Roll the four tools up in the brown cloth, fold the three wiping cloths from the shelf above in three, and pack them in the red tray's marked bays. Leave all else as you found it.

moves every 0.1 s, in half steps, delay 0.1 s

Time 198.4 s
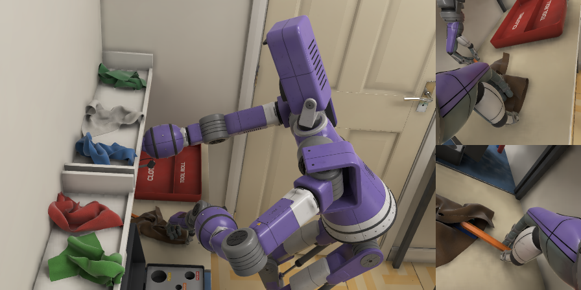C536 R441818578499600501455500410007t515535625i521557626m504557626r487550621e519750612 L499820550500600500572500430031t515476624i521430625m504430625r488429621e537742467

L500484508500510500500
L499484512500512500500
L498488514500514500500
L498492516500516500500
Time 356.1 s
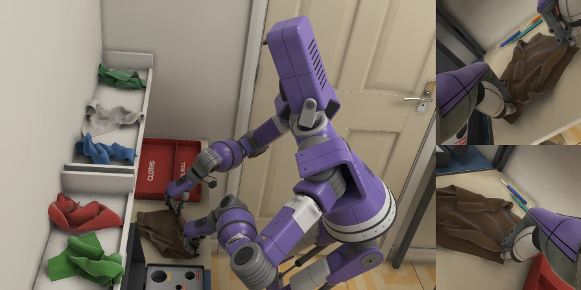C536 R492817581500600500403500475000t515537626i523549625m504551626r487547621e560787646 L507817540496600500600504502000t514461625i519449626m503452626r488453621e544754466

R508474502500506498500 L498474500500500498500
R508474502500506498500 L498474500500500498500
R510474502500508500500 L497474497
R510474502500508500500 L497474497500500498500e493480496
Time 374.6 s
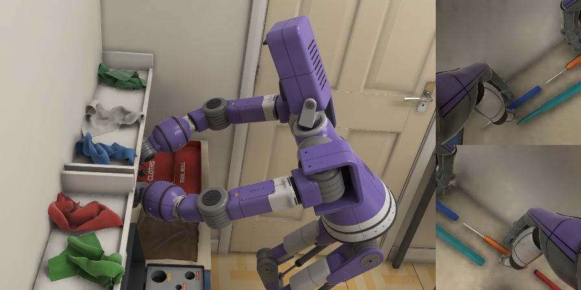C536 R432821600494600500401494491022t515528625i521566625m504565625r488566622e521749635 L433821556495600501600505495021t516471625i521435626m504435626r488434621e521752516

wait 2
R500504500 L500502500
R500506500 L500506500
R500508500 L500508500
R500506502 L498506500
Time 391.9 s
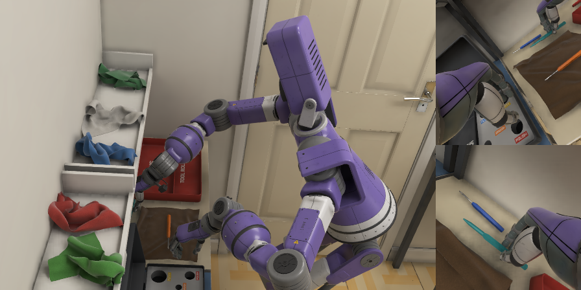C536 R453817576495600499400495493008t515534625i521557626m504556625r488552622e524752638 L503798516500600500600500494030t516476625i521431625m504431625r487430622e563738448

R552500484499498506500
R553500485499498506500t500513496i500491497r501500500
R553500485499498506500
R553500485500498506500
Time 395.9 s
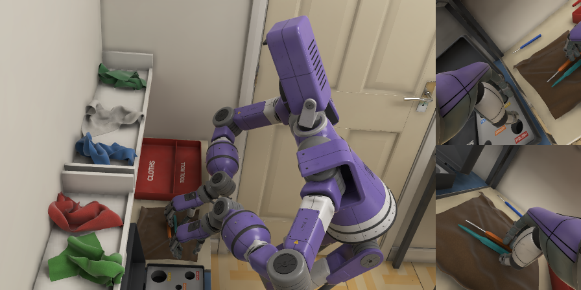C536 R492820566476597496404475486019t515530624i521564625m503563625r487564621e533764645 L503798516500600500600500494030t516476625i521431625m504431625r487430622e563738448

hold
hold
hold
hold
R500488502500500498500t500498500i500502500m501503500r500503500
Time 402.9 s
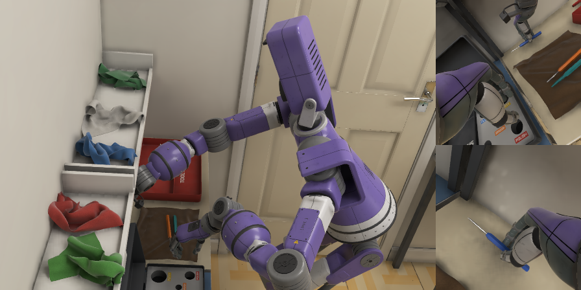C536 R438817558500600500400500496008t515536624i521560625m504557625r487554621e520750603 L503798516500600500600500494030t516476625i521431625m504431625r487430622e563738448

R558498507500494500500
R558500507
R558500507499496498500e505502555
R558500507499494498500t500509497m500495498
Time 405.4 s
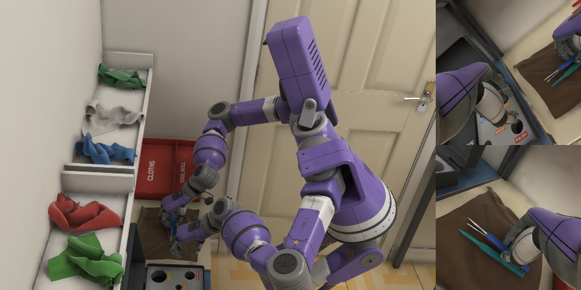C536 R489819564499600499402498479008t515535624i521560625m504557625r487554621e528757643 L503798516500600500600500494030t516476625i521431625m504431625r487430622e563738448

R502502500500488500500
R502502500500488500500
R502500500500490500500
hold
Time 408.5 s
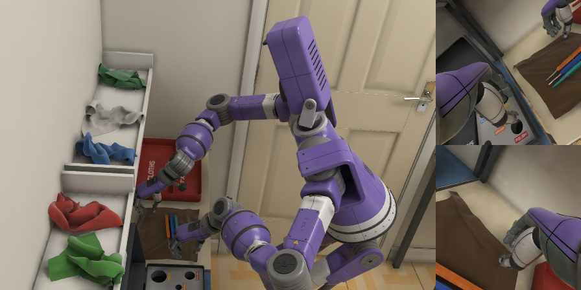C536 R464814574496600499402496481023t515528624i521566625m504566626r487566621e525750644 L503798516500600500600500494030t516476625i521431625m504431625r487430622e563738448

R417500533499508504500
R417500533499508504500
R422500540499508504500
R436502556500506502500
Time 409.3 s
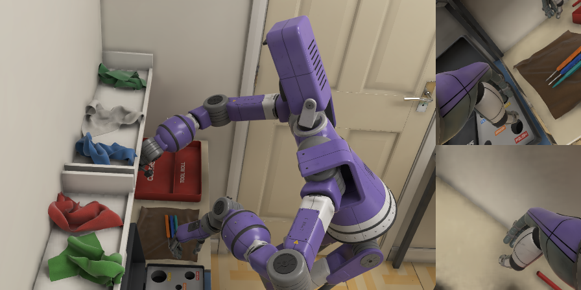C536 R436815594493600500401493491023t515528624i521566625m504566626r487566621e522748640 L503798516500600500600500494030t516476625i521431625m504431625r487430622e563738448

R479504590500504498500
R483504591501504496500
R487504590
R491504591499502496500
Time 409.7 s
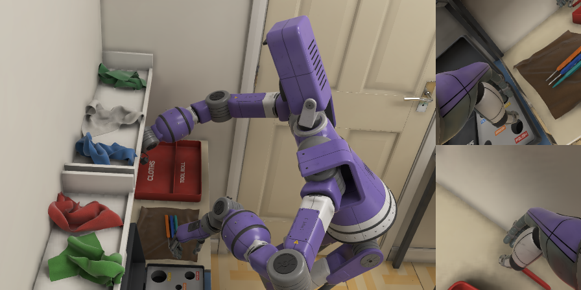C536 R432815612495600500400495494023t515528624i521566625m504566626r487566621e524747645 L503798516500600500600500494030t516476625i521431625m504431625r487430622e563738448

R494506589500502494500
R493510575501502494500
R495518559501502496500
R495524534501500496500
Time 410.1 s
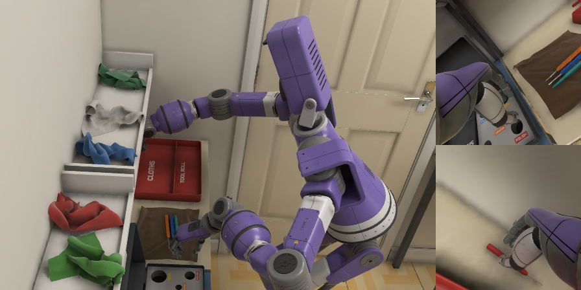C536 R431817630498600500400498496023t515528624i521566625m504566626r487566621e525747648 L503798516500600500600500494030t516476625i521431625m504431625r487430622e563738448

R498524516
R499516504
hold
hold
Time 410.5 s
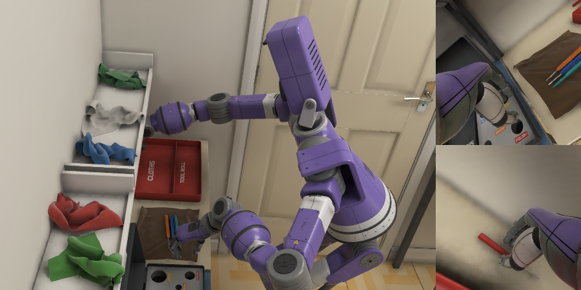C536 R430821635500600500400500496023t515528624i521566625m504566626r487566621e525749645 L503798516500600500600500494030t516476625i521431625m504431625r487430622e563738448

hold
R500502500
R500506500
R500508500
R500508500
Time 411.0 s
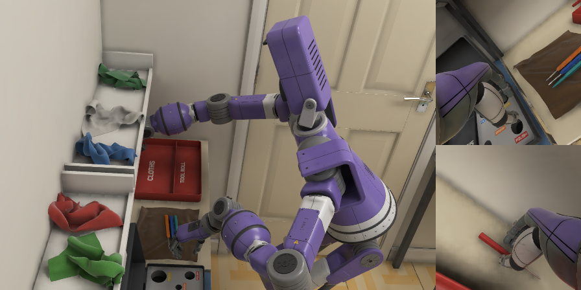C536 R430821635500600500400500496023t515528624i521566625m504566626r487566621e525749644 L503798516500600500600500494030t516476625i521431625m504431625r487430622e563738448

R500508500
hold
R500506500
hold
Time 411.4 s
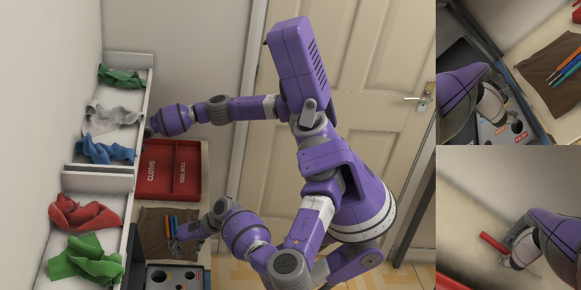C536 R430823635500600500400500496023t515528624i521566625m504566626r487566621e524750643 L503798516500600500600500494030t516476625i521431625m504431625r487430622e563738448

R500504500
hold
Rt500501500m499500500
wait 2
Rt500505500i500496500m500495500r500496500
hold
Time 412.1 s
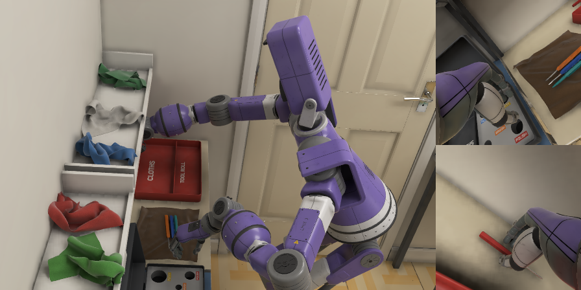C536 R430823635500600500400500496023t515527624i521566625m504566625r487566621e524750643 L503798516500600500600500494030t516476625i521431625m504431625r487430622e563738448

Ri500495500m500494500r500496500
Rt500506500i500495500m500494500r500496500
R500502500t500506500i500495500m500494500r500496500
Rt500507500i500495500m500494500r500496500
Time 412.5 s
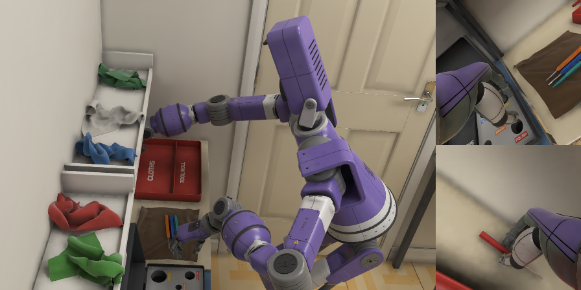C536 R430822635500600500400500496015t515530625i521561625m504559626r487561621e524750643 L503798516500600500600500494030t516476625i521431625m504431625r487430622e563738448

Rt500508499i500495500m500494499r500496500
Rt501505499i500499500m500499499r500494500
Rt501509497i500498499m501498499r500494500
Rt501513496i500495498m501497498
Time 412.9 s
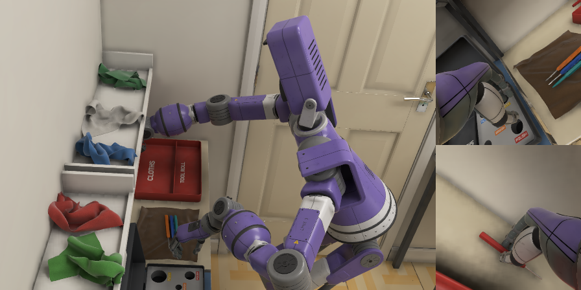C536 R430822635500600500400500496009t515532626i521557626m503555626r487556621e524750643 L503798516500600500600500494030t516476625i521431625m504431625r487430622e563738448

Rt501515495i500494497m501496498
Rm500495498
R500504500t501513496i499493498r501498499
Ri499493498
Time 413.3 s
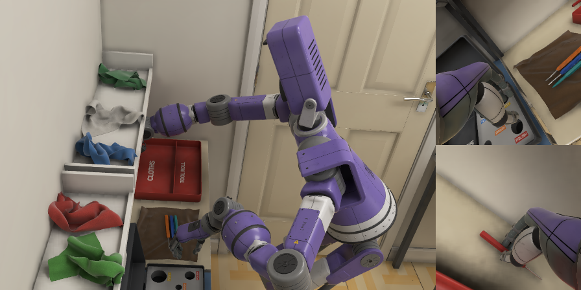C536 R430822635500600500400500496008t515534625i521558625m504556626r487553622e524750643 L503798516500600500600500494030t516476625i521431625m504431625r487430622e563738448

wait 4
R500502500
hold
hold
R500504500
hold
hold
R500492498
R504482493
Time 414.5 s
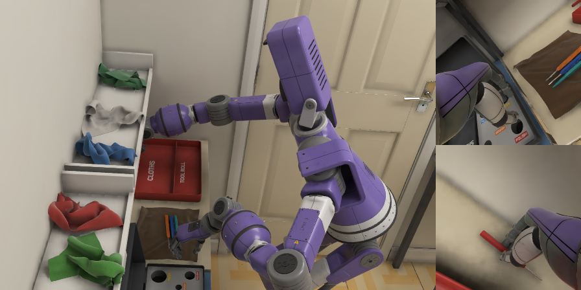C536 R430822635500600500400500496008t515534625i521557626m504556626r488552621e524750643 L503798516500600500600500494030t516476625i521431625m504431625r487430622e563738448

R505472481500498502500
R506472469499498504500
R506480452
R505492441
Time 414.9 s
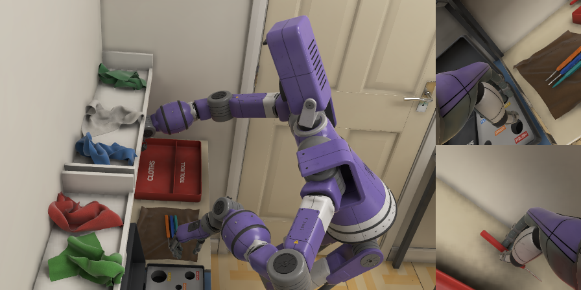C536 R431818631499600500400499495008t515534625i521557626m504555626r488552621e526748648 L503798516500600500600500494030t516476625i521431625m504431625r487430622e563738448

R505498433498498500500
R503498431
R505500433500498500500
R505500433e490500475
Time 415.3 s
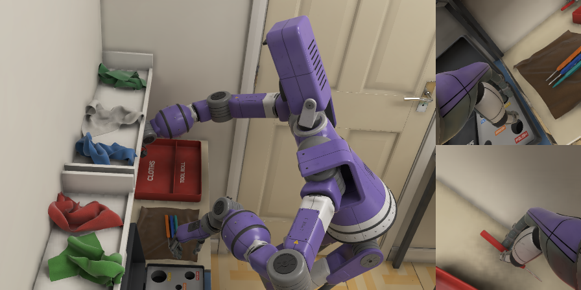C536 R432817618498600499400498494008t515534625i521557626m504555626r488552621e525748645 L503798516500600500600500494030t516476625i521431625m504431625r487430622e563738448

R505500433500498500500e489498472
R505498433500498502500t499513496r499500500e489498472
R505500433
R505500431
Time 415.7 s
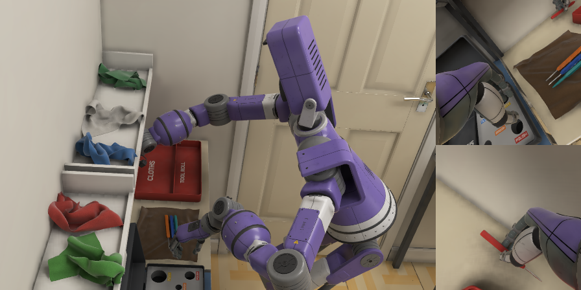C536 R433817605498600499400498493008t515534625i521557626m504555626r488552621e522748640 L503798516500600500600500494030t516476625i521431625m504431625r487430622e563738448

R505500431500498500500
R505500433t500512496m501495497r501498500
R507500434
R511500435500498502500
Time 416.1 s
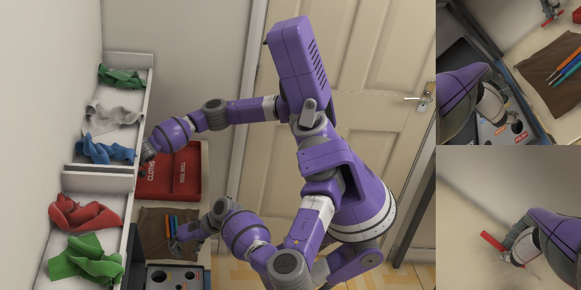C536 R433817591497600499400497492008t515534625i521557626m504556626r487552622e520749632 L503798516500600500600500494030t516476625i521431625m504431625r487430622e563738448

R520498437
R531498442500498502500e498500493
R541500446499496504500
R542500449
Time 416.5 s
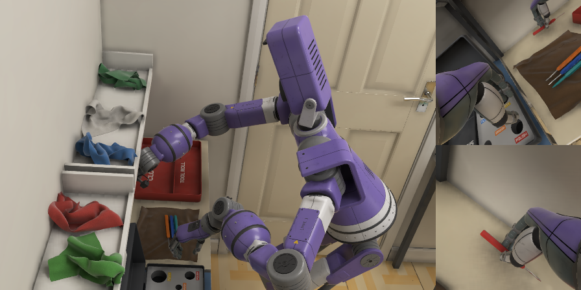C536 R437817578496600499400496491008t515533625i521557625m504555625r488552622e520750628 L503798516500600500600500494030t516476625i521431625m504431625r487430622e563738448

R544500449500496502500
R544500449500496502500
R549500461501498504500
R557500469501498504500m500496498r500498499
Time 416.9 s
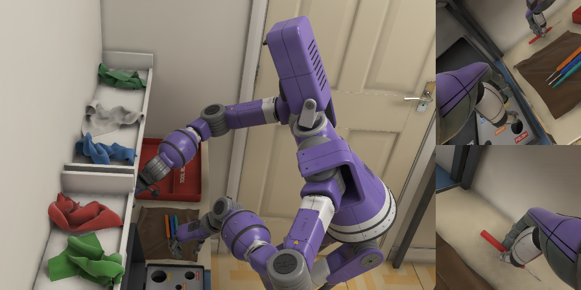C536 R446816568494600499401494488008t515533625i521557625m504555625r488552622e520752628 L503798516500600500600500494030t516476625i521431625m504431625r487430622e563738448

R563500481499498504500e510508525
R566500486499498504500e510508527
R565500488499498504500e511510523
R566502486499498504500e512514519
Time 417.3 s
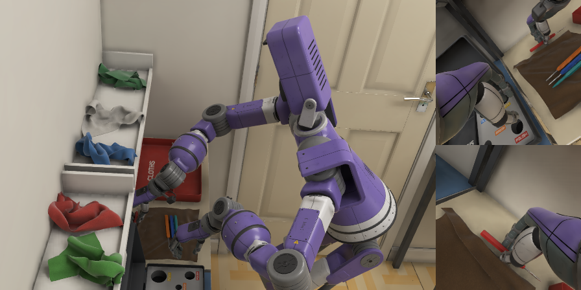C536 R458816563490599498401490487008t515533625i521557625m504555625r487551622e522754632 L503798516500600500600500494030t516476625i521431625m504431625r487430622e563738448

R563498487499498506500
R565500488499498506500
R565500488501498504500
R566500486501498504500
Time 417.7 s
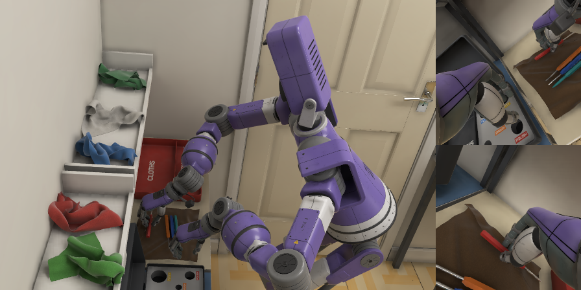C536 R471816560486599497402486486008t515533625i521557625m504555625r487551622e525757636 L503798516500600500600500494030t516476625i521431625m504431625r487430622e563738448

R564500485499498504500e509512504
R566500486499496504500e508512502
R565500488499496504500e508514500
R563502487499498504500e511520497
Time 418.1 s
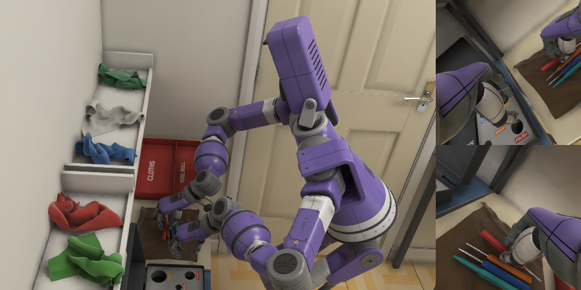C536 R484816557483598497403482484008t515533625i521557625m504555625r487551622e527760637 L503798516500600500600500494030t516476625i521431625m504431625r487430622e563738448

R552506491499500506500e512520495
R541514492500500506500
R526518496500498506500
R515518498499498504500
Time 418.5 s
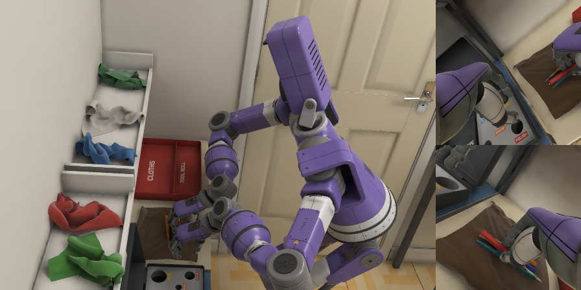C536 R495817555479598496404478484008t515533625i521557625m504555625r487551622e530764636 L503798516500600500600500494030t516476625i521431625m504431625r487430622e563738448

R506512501500500502500
R500504500
Ri500493497m500497499
hold
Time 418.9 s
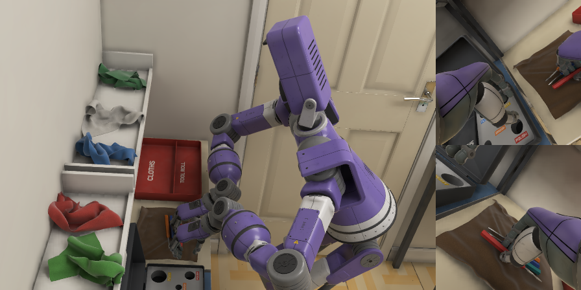C536 R497819555477597496404476483008t515533625i521557625m504555625r487551622e531766636 L503798516500600500600500494030t516476625i521431625m504431625r487430622e563738448

hold
R501500502500496500500
R503502503500492502500
R505504503500490502500
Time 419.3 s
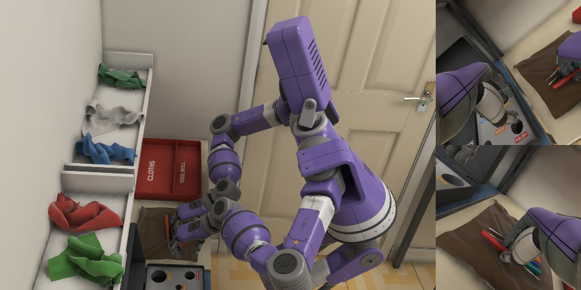C536 R497819555477597495404476482008t515533625i521557625m504556626r487551622e531766637 L503798516500600500600500494030t516476625i521431625m504431625r487430622e563738448

R505504503500490500500
R503502503
hold
hold
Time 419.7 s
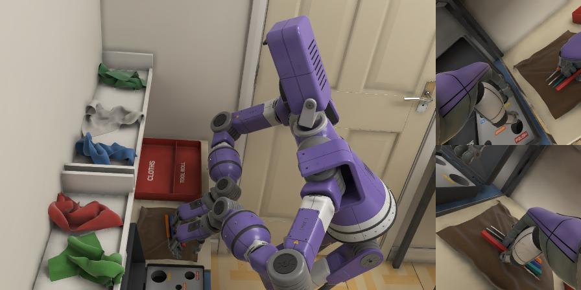C536 R498820555477597494406476476008t515533625i521557625m504556626r487551622e531766639 L503798516500600500600500494030t516476625i521431625m504431625r487430622e563738448

Rt500509498i500495499m500497499
Rt500503499i500498499m500499499r500499500
Rt500499500i500501500m500501500r500501500
Rt500499500m500502500r500502500
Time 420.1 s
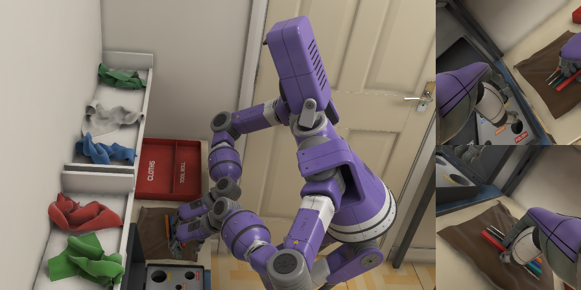C536 R498820555477597494406476476009t515532625i521557625m504556626r487551622e531766639 L503798516500600500600500494030t516476625i521431625m504431625r487430622e563738448

Rt500499500i500502500m500502500r500503500
Rt500498500i500503500m500503500r500503500
Rt500496500i500505500m500507500r500507500
Rt500498500r500508500
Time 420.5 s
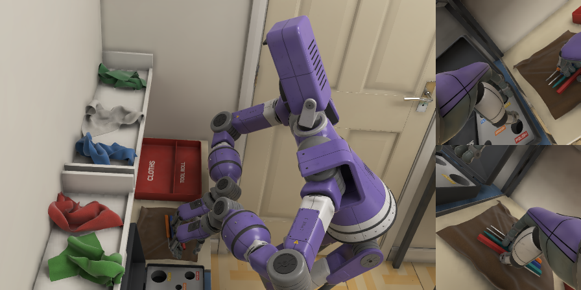C536 R498820555477597494406476476014t515531625i521560625m504559626r487554622e531766639 L503798516500600500600500494030t516476625i521431625m504431625r487430622e563738448

Rr500509500
hold
Rt500501499
hold
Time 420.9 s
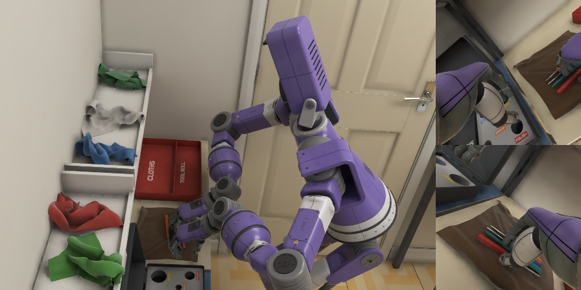C536 R498820555477597494406476476020t515529625i521563625m504564626r487564622e531766639 L503798516500600500600500494030t516476625i521431625m504431625r487430622e563738448

hold
hold
R498494501t500497500i500503500m500503499r500503500
R496488501500502498500t500491500i500509500m500508499r500509500
R493484504501506494500t500486500i500514500m500513500r500511500
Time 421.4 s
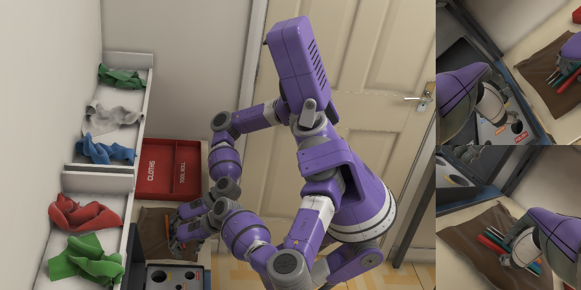C536 R498819555477597494406476477022t515529624i521565625m504566625r487566622e531766639 L503798516500600500600500494030t516476625i521431625m504431625r487430622e563738448

R490482506502508490500t500483500i500517500m500516500r500512500
R485486509503510488500t500482500i500518500m500518500r500514501e487482495
R483494510503510486500t500483500i500517500m500517500r500516501
R482498512502510486500t500488500r500515500
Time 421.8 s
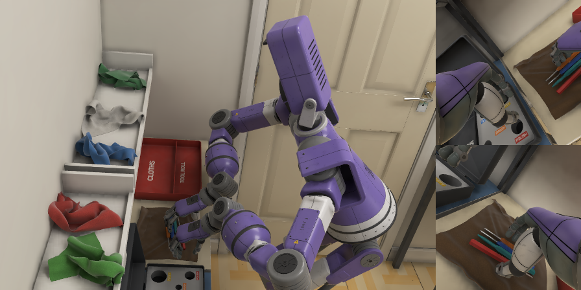C536 R496817557483599497403483482062t515509624i521586625m504585625r487582622e530763639 L503798516500600500600500494030t516476625i521431625m504431625r487430622e563738448

R482498512502510486500
R482500514502512486500
R482500512503510486500
R487502511503510488500
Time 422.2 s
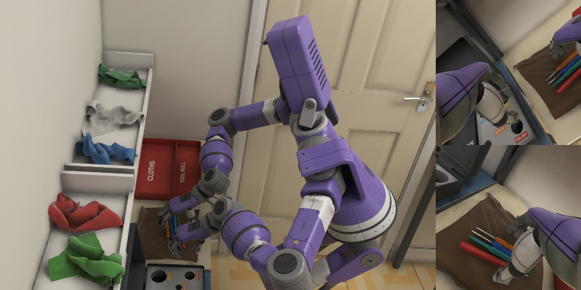C536 R493817560493600499401493489079t515500624i521594625m504593625r487594622e528761638 L503798516500600500600500494030t516476625i521431625m504431625r487430622e563738448

R490504508501508490500
R495510505500506494500
R497512503501502496500
hold
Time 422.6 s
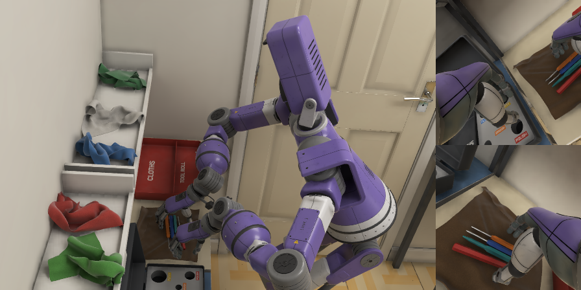C536 R491818561499600500400499494079t515500624i521594625m504593625r487594622e528761638 L503798516500600500600500494030t516476625i521431625m504431625r487430622e563738448

hold
hold
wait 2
R500504498500502500500t500507500i500494500m500494500r500495500
R499508496t500512500i500488500m500489500r500490500
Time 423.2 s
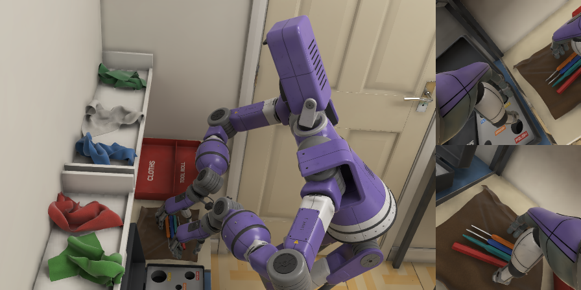C536 R491818561500600500400500494079t515500624i521594625m504593625r487594622e528761638 L503798516500600500600500494030t516476625i521431625m504431625r487430622e563738448

R498512493500502500500t500513500i500488500m500488500r500489500
R498514493500502500500t500512500i500488500m500488500r500489500
R495512495498504500500t500511500i500488500m500488500r500488500
R495510495498504500500t500509500i500495500m500495500r500489500
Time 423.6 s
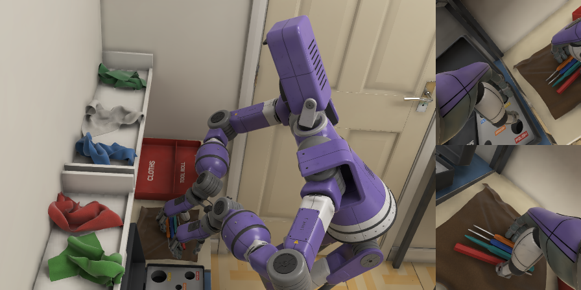C536 R491821560500600500400500496050t515514624i521579625m504579625r487581622e528762636 L503798516500600500600500494030t516476625i521431625m504431625r487430622e563738448

R495506497500504500500t500497500i500495500m500502500r500494500
R496504499t501502500i500499500m500499500r500499500
R498504501500502498500t501506499i500496499m500497499r500499500
Rt501509499i500498499
